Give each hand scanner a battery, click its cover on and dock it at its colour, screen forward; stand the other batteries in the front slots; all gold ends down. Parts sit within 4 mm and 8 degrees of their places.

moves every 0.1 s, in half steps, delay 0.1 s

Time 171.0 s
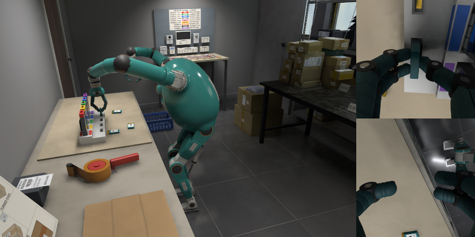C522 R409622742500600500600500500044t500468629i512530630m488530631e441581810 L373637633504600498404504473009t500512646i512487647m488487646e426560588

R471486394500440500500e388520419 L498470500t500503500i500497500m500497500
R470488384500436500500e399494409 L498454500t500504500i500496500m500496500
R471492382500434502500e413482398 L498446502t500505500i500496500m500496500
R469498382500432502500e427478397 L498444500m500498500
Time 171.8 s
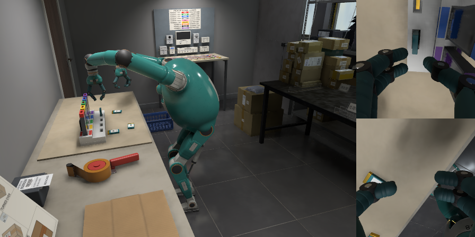C522 R395626694500600501554499584044t500468629i512530630m488530631e406583768 L372614633504600498404504474023t500520646i512481647m488480646e430552590

R473566400498434500500 L498480500
R472570402498434500500
R476568411500438502500
R478560421500444502500
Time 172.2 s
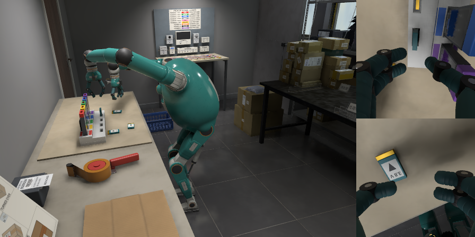C522 R390639675501600501515499599044t500468629i512530630m488530631e401591747 L372613633505600498404504474024t500521646i512480647m488480646e430552590

R484546444498458502500
R490528465498474502500
R494514485
R498504496
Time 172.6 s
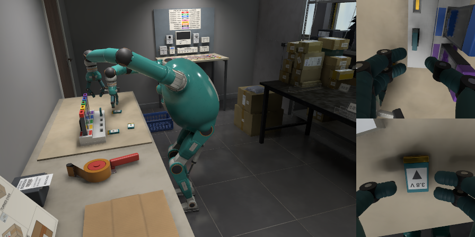C522 R387646667500600500493500600044t500468629i512530630m488530631e401595739 L372613633504600498404504474024t500521646i512480647m488480646e430552590

R500500500498500500500
hold
R500500502500500500500
hold
hold
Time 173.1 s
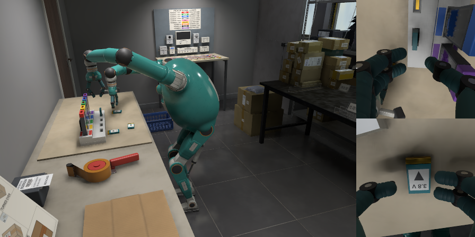C522 R387646667500600500493500600044t500468629i512530630m488530631e401595739 L372613633504600498404504474024t500521646i512480647m488480646e430552590

R500504502
R497510506
R497524508
R497538506
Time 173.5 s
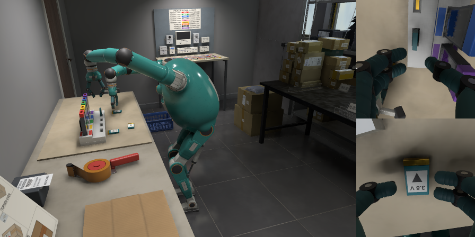C522 R387649668500600500493500600044t500468629i512530630m488530631e401596740 L372613633504600498404504474024t500521646i512480647m488480646e430552590

R498540502
R500532500t500507500i500496500m500496500
R500518500i500495500m500495500
R500506500t500506500m500495500
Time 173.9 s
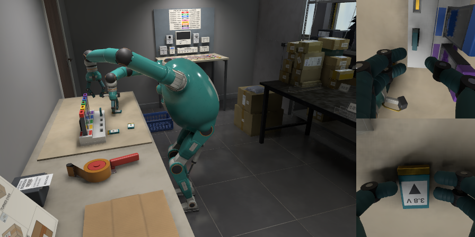C522 R387655668500600500493500600037t500473629i512527630m488527631e401600741 L372613633504600498404504474024t500521646i512480647m488480646e430552590

Rt500498500i500495500m500495500
Rt500497500i500495500m500495500
Ri500495500m500501500
Ri500495500m500502500
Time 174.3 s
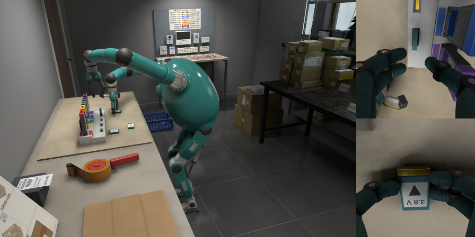C522 R387656668500600500493500600034t500472630i512521630m488524631e401600741 L372613633504600498404504474024t500521646i512480647m488480646e430552590

Rt500501500i500500501m500499500
Rt500504499i500500499m500496499
Rt500506499i500498499m500495499 L502500502
R500494500500502500500 L503498506506510501500
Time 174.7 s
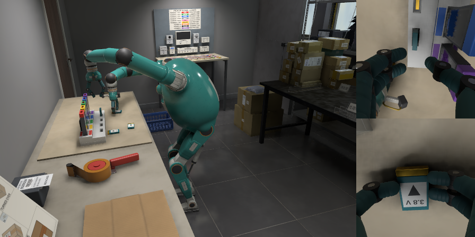C522 R387656668500600500493500600032t500473630i512522631m488522630e401600741 L372613633504600498404504474024t500521646i512480647m488480646e430552590

R500484502496508500500t500505498i500495499m500496499 L506494515512524503500
R498468504488524499500t500506497i500495498m500495498 L511492525522546504500
R497460506478542496500i500494498 L518492536531566509500
R497458510469562489500t500507497 L521496545538578516500
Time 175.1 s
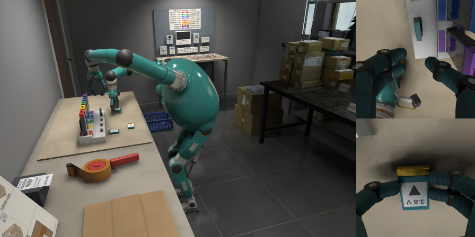C522 R386649669501599488516511598032t500473630i512522631m488522631e401599746 L375611640501599516401499514024t500521646i512480647m488480646e431554585

R496458514462576482500 L523500549540582522500e515528455
R494458515459582473500 L523506551539584528500
R494460515459584467500 L523512549540584535500
R494466517460582459500 L521524545540580543500
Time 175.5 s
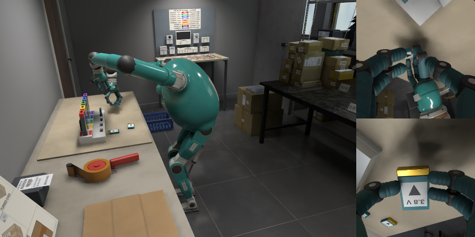C522 R385640671503591458573527563032t500473630i512522631m488522631e404603762 L380613651498590545430467564024t500521646i512480647m488480646e434562575

R492472519459576455500 L520532540537576548500
R489484525463568452500e534534574 L518536536535570550500
R489494527467560452500e535530564 L515534532531560548500
R490500521476544463500 L512526523524542539500
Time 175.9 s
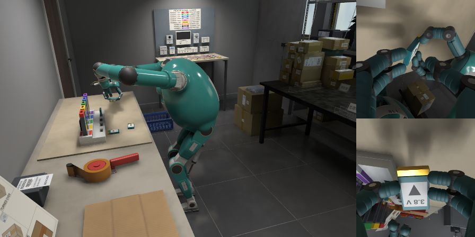C522 R383636676504575434599508515032t500473630i512522631m488522631e411610778 L383620659495575566483434573024t500521646i512480647m488480646e437574567

R492502515484526476500 L506516515515526526500
R497504508491512487500 L503508506507512513500
L502502502502504504500
R500500500
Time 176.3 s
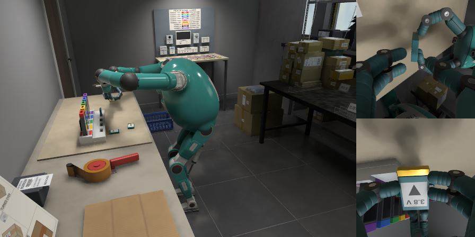C522 R383637677504571430600500506032t500473630i512522631m488522631e414613782 L384621661494571570495430571024t500521646i512480647m488480646e438578565

hold
L500502502
L497510506
L495518513
L496526522
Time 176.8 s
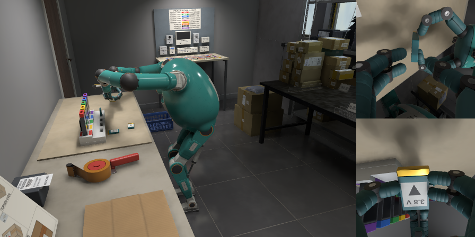C522 R383637677504571430600500507032t500473630i512522631m488522631e414613782 L383623662495571570495430571024t500521646i512480647m488480646e436579566

L497530528t500495500i500504500m500503500e482502516
L499526526i500505500m500504500
L500518520t500495500i500505500
L499510510t500495500i500505500m500504500
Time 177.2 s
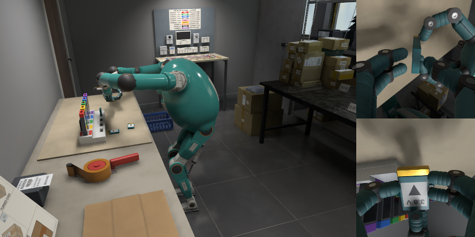C522 R382637677504571430600500507032t500473630i512522631m488522631e414613782 L383628667495571570495430571017t500517646i512484647m488482646e433580569

Lt500495500i500505500m500504500
L500500500t500495500i500505500m500504500
Lt500500499i500505500m500504500
Lt500501500i500501500m500504501
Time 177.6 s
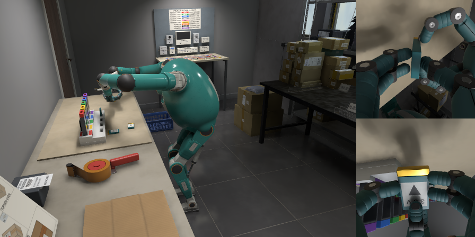C522 R383637677504571430600500507032t500473630i512522631m488522631e414613782 L383629668495571570495430571009t500513646i512488647m488487646e433580569

Li500500499m500504500
L500500500500502500500m500502500
Lt500493497i500506498m500503498
Lt500487494i500511496m500508496
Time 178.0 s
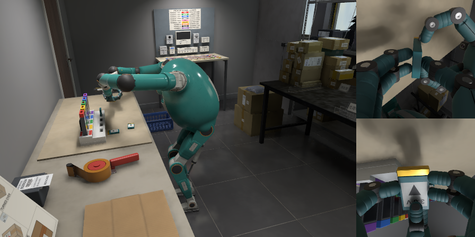C522 R383637677504571430600500507032t500473630i512522631m488522631e414613782 L383629668495571570495430571008t500514645i512489646m488489647e432580569

Lt500483492i500514495m500512495
hold
Rt500505498i500495498m500496499 Lm500511495
Rt500502499i500498499m500498499
R500498502t500499500i500501500m500501500
R500496504t500498500i500502500m500502500
R499492510t500496500i500504500m500504500 L500498498500498500500
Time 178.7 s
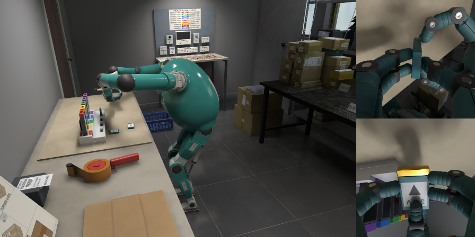C522 R382636677504571430600500507033t500472630i512523631m488523631e414613782 L383629668495571570495430571006t500513645i512490646m488490646e432580569

R500480520t500495500i500506500m500506500 L501494488495492493500
R499468532i500507500m500506500 L501490476490480483500
R503458549506500501500t500499500i500505500 L501482454482462466500
R511452566512500499500 L503480432473444453500
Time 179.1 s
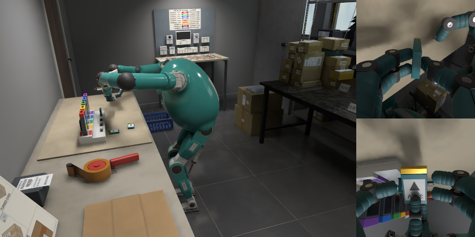C522 R383630684504572431600500506044t500468630i512529631m488529631e416609786 L383627662495577563475438574006t500513645i512490646m488490646e434576569

R523452583520502498500 L503482416465428448500
R536460596528504499500 L502490408463420450500
R543472605534504500500 L502494404461412455500e522450502
R549484608538504498500 L505498402460410459500e517456506
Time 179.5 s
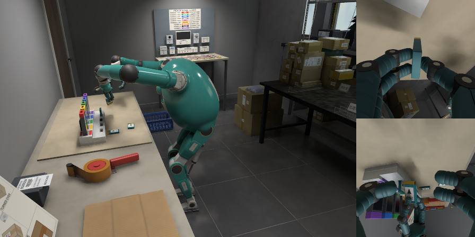C522 R390622705503584446600499504044t500468630i512530631m488530631e423597797 L384625642496592538419475553006t500513645i512490646m488490646e439565568

R550492610540506498500 L502502404461406468500e515464506
R550500612540506500500 L500510405460406476500e511470507
R550502612540504500500 L493514419464420484500
R550506610540506500500 L485518434471436491500
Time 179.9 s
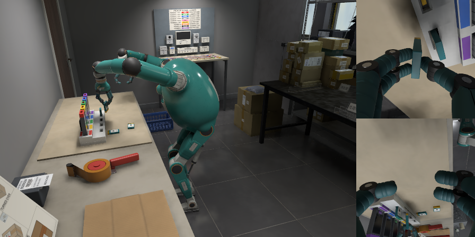C522 R401621729501596472600499499045t500468630i512530631m488530631e436586807 L384627622499600509400500494006t500513645i512490646m488490646e442559570

R547512604538506500500 L479518455480458496500
R542516591534504500500 L481512476490480499500
R531516568526504501500 L487506491
R519512544516502500500
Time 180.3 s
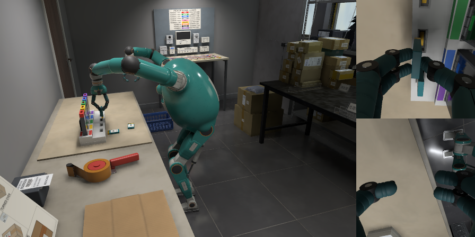C522 R410624749500600496600500495045t500468630i512530631m488530631e449579813 L380629615500600500404500474006t500513645i512490646m488490646e439559572

R510508521508500499500
Lt500485493i500513494
R500500500
hold
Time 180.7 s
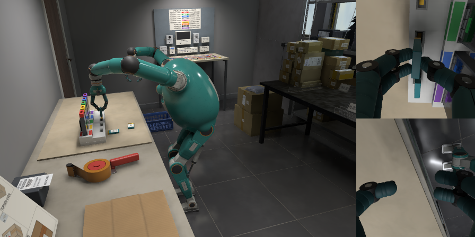C522 R411624752500600500600500495045t500468630i512530631m488530631e451578814 L380629615500600500403500474006t500513645i512490646m488490646e439559572

L500500500500498500500
L498500496
L497500494500498500500
L495502491500496498500
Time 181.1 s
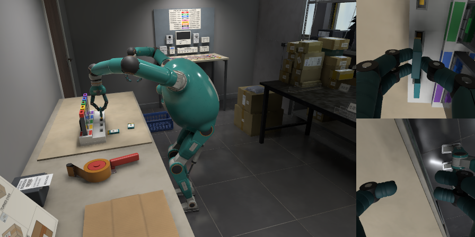C522 R411624752500600500600500495045t500468630i512530631m488530631e451578814 L379629614500600500404500473006t500513645i512490646m488490646e439559572

L495504491
L496518496
L498532498
L500536500
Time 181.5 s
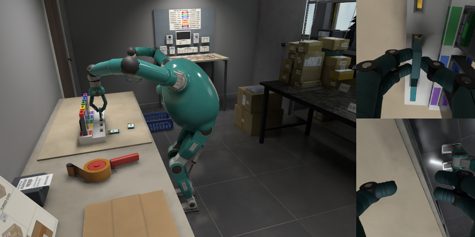C522 R411624752500600500600500495045t500468630i512530631m488530631e451578814 L379632613501600500404501471006t500513645i512490646m488490646e438561572

L502528500
L502518500
L500506500
hold
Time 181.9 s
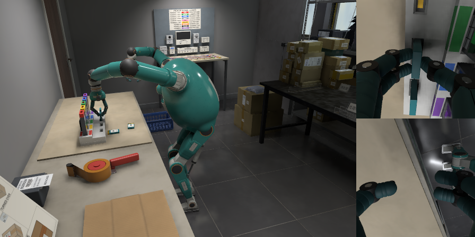C522 R411624752500600500600500495045t500468630i512530631m488530631e451578814 L379637613501600500404501472006t500513645i512490646m488490646e438562571

hold
R498498486500486500500 L500500500t500492497i500508497m500506498
R498492466500468500500 L500498500t500499500i500501500m500501500
R497486437502442502500e425526466 L498492500t500501500i500499500m500499500
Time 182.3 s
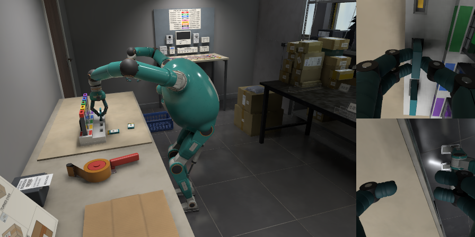C522 R411624749500600500600500507045t500468630i512530631m488530631e446580812 L379637613501600500404501472007t500514645i512490647m488489646e438562571

R495484413502420502500e399532445 L498484500t500502500i500497500m500497500
R493486397500404500500e392520424 L500464500t500503499i500496499m500496499
R494490389500396500500e403498415 L500442498t500504500i500494500m500495500
R494494387502394500500e416474406 L498422500
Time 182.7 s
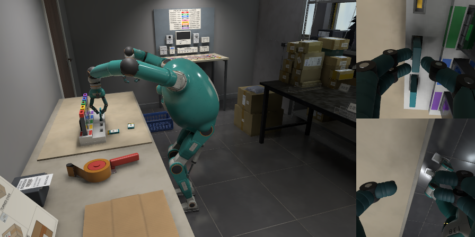C522 R409621727500600500573500568045t500468630i512530631m488530631e424583797 L379630613501600500404501471014t500517645i512486646m488486646e439560572

R494500387502394502500e426478403 L498414500t500504500i500495500m500495500
R496510389500394500500e436490404 L500428500i500496500m500496500
R495520395500394500500e444508403 L500452498
R493536399498394502500e452528406 L498474500
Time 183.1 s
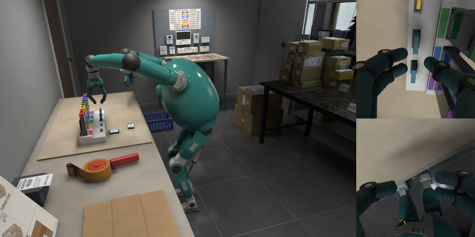C522 R408623704500600501503499600045t500468630i512530631m488530631e410581775 L379614613501600500404501472023t500521645i512481646m488481646e441555573

R494554405498394502500e460546409
R496564409500394500500e467550412
R496564411500394502500e477546415 L500498500500498500500
R497566415500398502500e484544422
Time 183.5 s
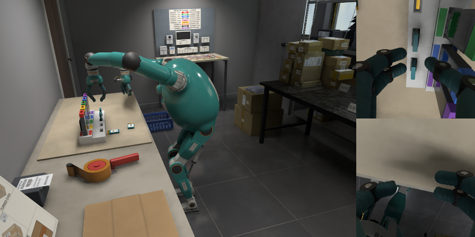C522 R407635683500600501431500572045t500468630i512530631m488530631e402591756 L378613613501600500404501471023t500521645i512480646m488480646e441554573

R496560423498408502500
R496544441498432500500
R498528464500456500500 L500500502
R500514484500478502500
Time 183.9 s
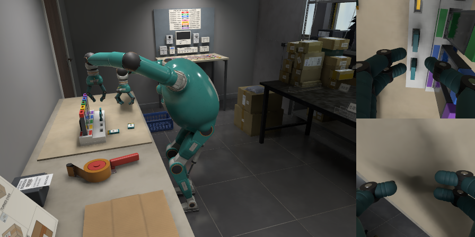C522 R406646670501600501404500528045t500468630i512530631m488530631e401597743 L378614613501600500404501471024t500521645i512480646m488480646e441554573

hold
hold
hold
B500502505
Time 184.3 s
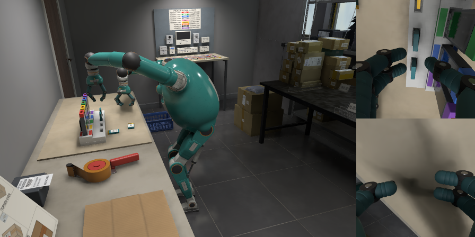C522 R406646670500600500403500525045t500468630i512530631m488530631e401597743 L378614613501600500404501471024t500521645i512480646m488480646e441554573

B499509519
B498517537
B498523551
B498525555
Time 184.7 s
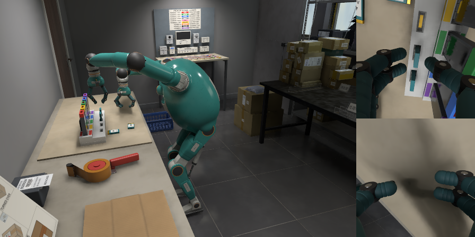C522 R409646654500600500401500515045t500468630i512530631m488530631e397597727 L387614595501600500408501462024t500521645i512480646m488480646e453554561

B498522548
B498514532
B499506515
B501506513
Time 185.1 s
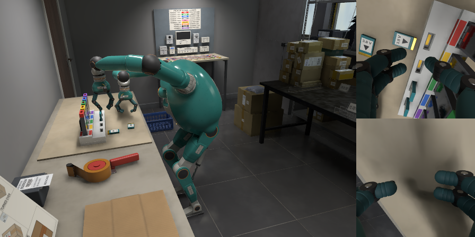C522 R414646637500600500400500505045t500468630i512530631m488530631e394597708 L399613576501600501412501452024t500521645i512480646m488480646e468554549

L498500504 B502513526
B502521543
R503500490 B502526551
R503500494500498500500 B503525550
